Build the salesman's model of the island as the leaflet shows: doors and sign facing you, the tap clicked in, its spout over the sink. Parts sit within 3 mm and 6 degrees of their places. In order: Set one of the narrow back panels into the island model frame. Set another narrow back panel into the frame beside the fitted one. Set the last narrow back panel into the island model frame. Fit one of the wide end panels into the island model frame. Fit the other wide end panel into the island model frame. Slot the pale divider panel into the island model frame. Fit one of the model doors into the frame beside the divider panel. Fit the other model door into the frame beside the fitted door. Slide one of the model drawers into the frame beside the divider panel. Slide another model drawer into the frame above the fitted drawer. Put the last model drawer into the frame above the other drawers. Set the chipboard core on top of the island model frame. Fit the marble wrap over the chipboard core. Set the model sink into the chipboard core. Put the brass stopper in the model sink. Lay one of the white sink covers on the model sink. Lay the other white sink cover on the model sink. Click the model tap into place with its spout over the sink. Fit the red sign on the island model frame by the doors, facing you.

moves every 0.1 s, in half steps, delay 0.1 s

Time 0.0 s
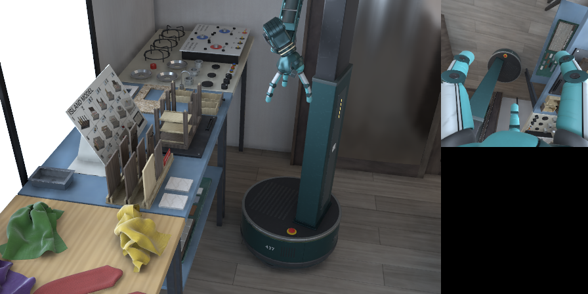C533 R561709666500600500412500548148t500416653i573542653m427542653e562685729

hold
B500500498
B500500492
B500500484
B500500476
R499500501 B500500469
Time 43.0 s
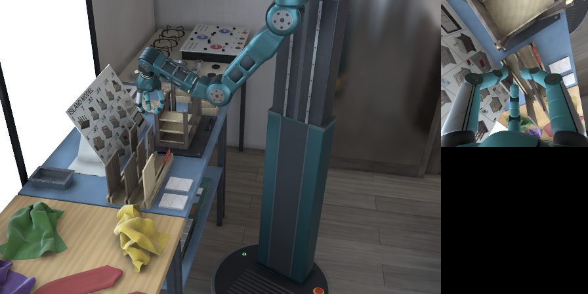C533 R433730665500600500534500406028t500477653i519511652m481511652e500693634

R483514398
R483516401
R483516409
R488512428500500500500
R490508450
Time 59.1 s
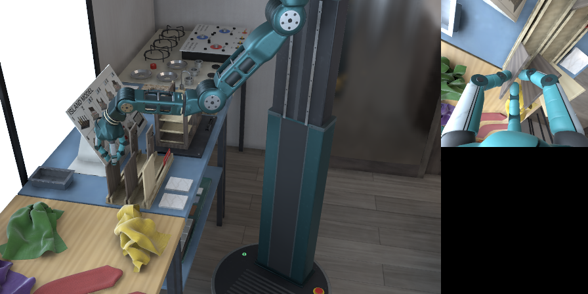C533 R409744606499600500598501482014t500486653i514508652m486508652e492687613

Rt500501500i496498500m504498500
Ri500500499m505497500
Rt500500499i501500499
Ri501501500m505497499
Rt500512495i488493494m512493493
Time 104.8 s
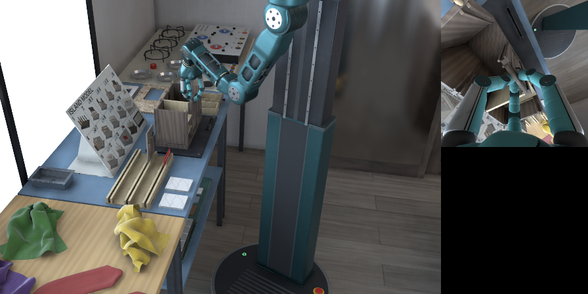C533 R470738708504600498531497405002t500494649i514508653m495503650e519699649

Rt500498499i490494493m502499496
R500500500t500488503i501501499m490506502
Rt500487504i503502500m488507503
Rt500488504i503502500m488507503
Rt500495501
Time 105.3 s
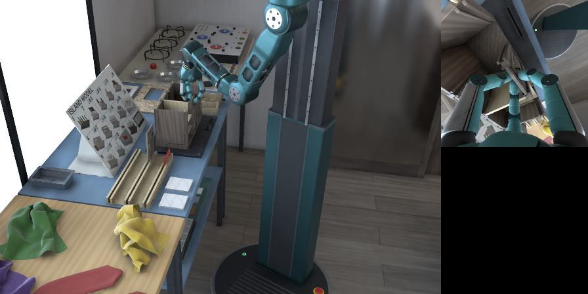C533 R470739708503600498531497405015t500484651i515509652m488507651e520699649

Rt500499500m498501500
Rt500501499
Rt500501500i499500500
Rt500501500
hold
Rm500500501
R499496499
R499482496
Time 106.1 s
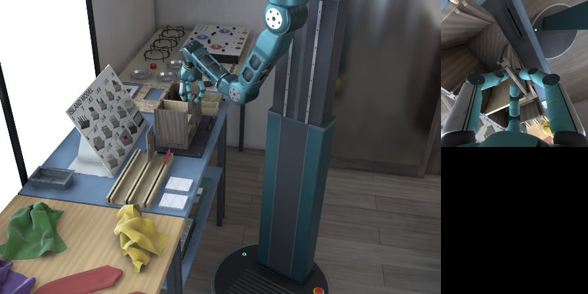C533 R470739708503600498531497405022t500480652i517510652m483510652e520699649

R497468494t500497500i503502500m498501500
R490468487
R480474472
R465478450
R451478433501498501500
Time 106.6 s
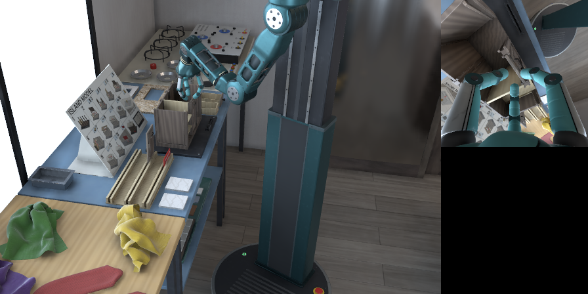C533 R468732705503600498531497405027t500478652i519511652m482511653e517698649

R442482422
R440492413
R437502413500500503500
R438510415500498503500
R440516416
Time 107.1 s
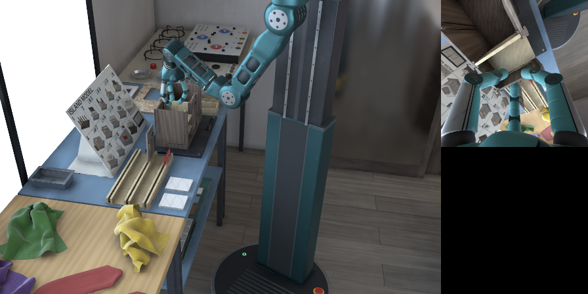C533 R452729684502600500532499405028t500477652i520511652m481511653e511698640

R440520416
R441522418500500503500
R444520423
R456514439500498503500
R470510459
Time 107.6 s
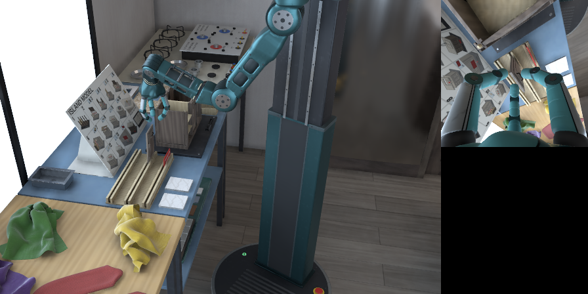C533 R436734661501600500533500406028t500477652i520511652m481511653e504696632

R485506479
hold
hold
hold
hold
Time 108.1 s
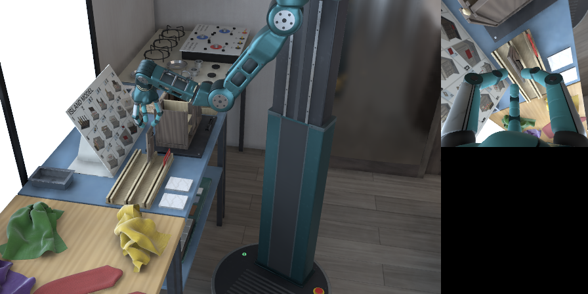C533 R432736656500600500534500406028t500477652i520511652m481511653e501694629

R501518501501500501500
R503536500501500504500
R503540500
R503534500
R501520501
